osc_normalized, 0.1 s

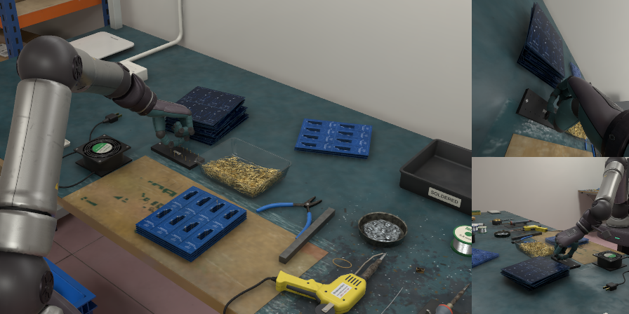R 642 253 16, 2 -35 -94, 99 -14 7, 0, tips 17 41 107, 19 52 108, 7 43 69, -10 40 61, -21 40 55. Base. Camera -263 -746 821, 63 57 -53, 67 -74 -1

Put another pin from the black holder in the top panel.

[0.000, 0.000, 0.007, 0.000, 0.000, 0.000, 1.00, 0.000, 0.000, 0.000, 0.000, 0.000, 0.000, 0.000, 0.000, -0.006, 0.000, 0.000, -0.006, 0.000, 0.003, -0.008, 0.000, 0.000, 0.000]
